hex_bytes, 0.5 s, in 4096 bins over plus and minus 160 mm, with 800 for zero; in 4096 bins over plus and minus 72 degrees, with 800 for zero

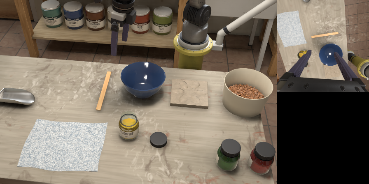R -65 635 903, -11 99 3, 36 2 93, 80. Camera 881, 0 69 73, 100 0 0

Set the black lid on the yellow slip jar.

31544DA368067B04BF1CD
